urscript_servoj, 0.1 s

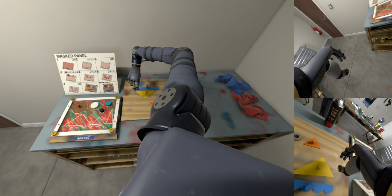R joints 41 82 -54 69 121 -95 -121, 368 -550 982, 1 0 -100, -22 98 0, 25, tips 15 28 124, 24 68 125, 6 68 125, -10 40 66, -21 39 59. L joints 72 108 -50 110 112 -73 -14, 376 481 1241, 0 0 -100, -94 34 0, 34, tips 15 -22 124, 24 -72 126, 6 -71 125, -10 -40 66, -22 -39 60. Torso joints 789. Base. Head -66 49. Camera 82 -72 1497, 27 -60 -75, -91 -41 0
servoj([0.7181, 1.4327, -0.9375, 1.1956, 2.1180, -1.6526, -2.1064]) # right
rq_move(189) # right
set_thumb([0.015, 0.028, 0.124]) # right
set_index([0.024, 0.068, 0.125]) # right
set_middle([0.006, 0.068, 0.125]) # right
set_ring([-0.010, 0.040, 0.066]) # right
set_little([-0.021, 0.039, 0.059]) # right
servoj([1.2549, 1.8825, -0.8688, 1.9139, 1.9633, -1.2828, -0.2392]) # left
rq_move(165) # left
set_thumb([0.015, -0.022, 0.124]) # left
set_index([0.024, -0.072, 0.126]) # left
set_middle([0.006, -0.071, 0.125]) # left
set_ring([-0.010, -0.040, 0.066]) # left
set_little([-0.022, -0.039, 0.060]) # left
set_torso([0.789])
set_base([0.000, 0.000, 0.0000])
set_head([-1.1525, 0.8549])

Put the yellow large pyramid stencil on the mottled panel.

servoj([0.7090, 1.4249, -0.9478, 1.1150, 2.0241, -1.7778, -2.3603]) # right
rq_move(180) # right
set_thumb([0.015, 0.025, 0.124]) # right
set_middle([0.006, 0.069, 0.126]) # right
set_ring([-0.010, 0.040, 0.067]) # right
set_little([-0.021, 0.039, 0.060]) # right
servoj([1.2545, 1.8817, -0.8683, 1.9135, 1.9625, -1.2831, -0.2389]) # left
rq_move(164) # left
set_ring([-0.010, -0.040, 0.065]) # left
set_little([-0.021, -0.039, 0.060]) # left
set_base([0.000, 0.000, 0.0001])
